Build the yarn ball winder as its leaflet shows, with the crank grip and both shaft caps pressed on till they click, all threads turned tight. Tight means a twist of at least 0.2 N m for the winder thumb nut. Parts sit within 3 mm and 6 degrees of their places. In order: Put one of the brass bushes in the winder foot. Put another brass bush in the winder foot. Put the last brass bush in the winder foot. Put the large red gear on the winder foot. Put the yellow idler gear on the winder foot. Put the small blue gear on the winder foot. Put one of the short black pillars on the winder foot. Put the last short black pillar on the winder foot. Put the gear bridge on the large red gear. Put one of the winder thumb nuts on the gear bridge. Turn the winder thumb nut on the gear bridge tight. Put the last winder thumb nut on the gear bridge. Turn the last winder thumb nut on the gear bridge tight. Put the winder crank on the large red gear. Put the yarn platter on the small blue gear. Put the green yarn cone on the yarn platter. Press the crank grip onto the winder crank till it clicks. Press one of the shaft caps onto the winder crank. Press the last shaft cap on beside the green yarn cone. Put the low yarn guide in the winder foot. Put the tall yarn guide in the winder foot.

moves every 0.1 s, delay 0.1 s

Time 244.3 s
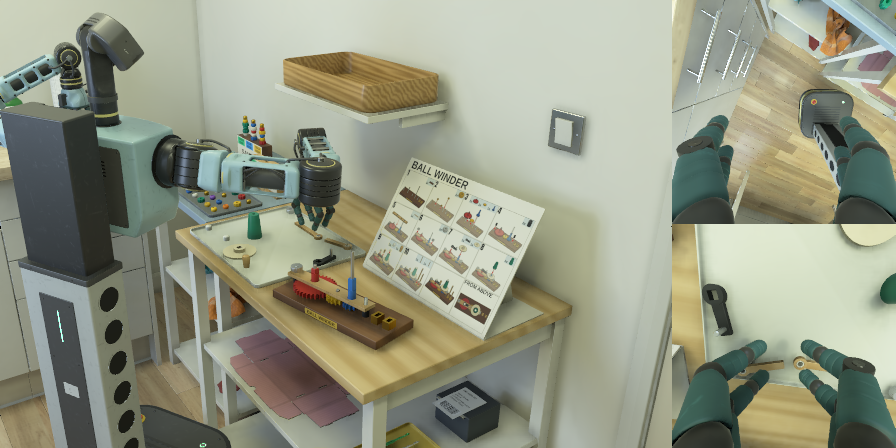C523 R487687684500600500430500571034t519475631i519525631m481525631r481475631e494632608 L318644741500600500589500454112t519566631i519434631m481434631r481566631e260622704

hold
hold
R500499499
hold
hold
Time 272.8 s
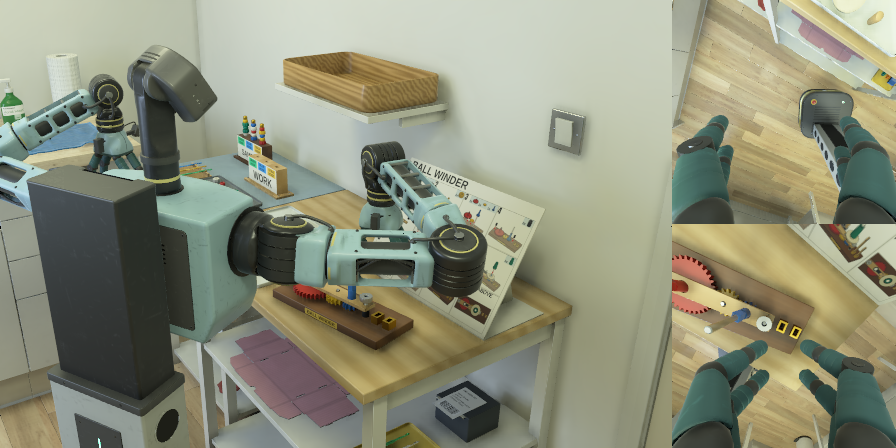C523 R525664576500600500597500474033t518476631i519525631m481525631r481475631e551628507 L376644635500600500588500453112t519566631i519434631m481434631r481566631e317622599

R500516506500442499500
R500517506500441499500
R499518506500441500500
R498518506500441500500
R498518507500441500500
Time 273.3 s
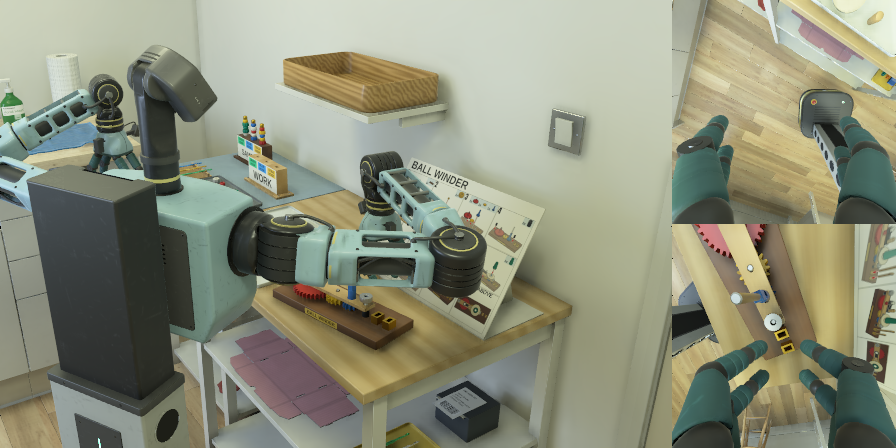C523 R525671579500600499588500548033t518476631i519525631m481525631r481475631e552630509 L376644635500600500588500453112t519566631i519434631m481434631r481566631e317622599

R497518507500441500500
R497518508500442500500
R496517508500445500500
R496516507500449500500
R497515506500456500500
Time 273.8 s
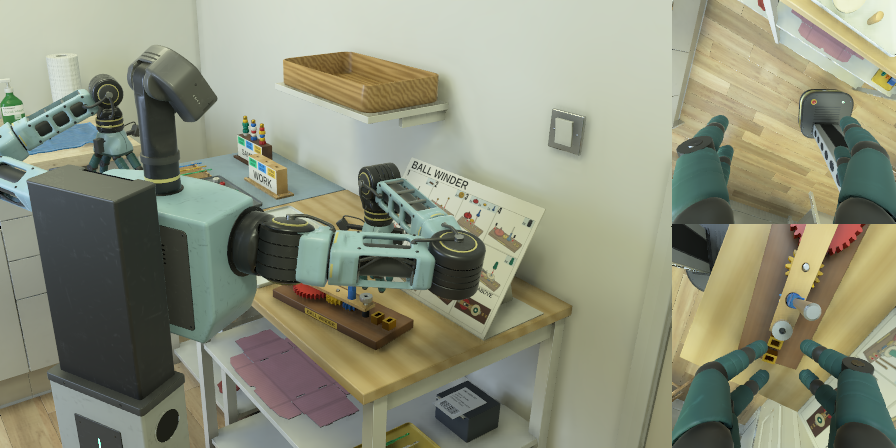C523 R524678582500600500531500595033t518476631i519525631m481525631r481475631e551632512 L376644635500600500588500453112t519566631i519434631m481434631r481566631e317622599

R497513505500463500500
R498511503501472500500
R498509502501480500500
R499507501e500499501
R499504500
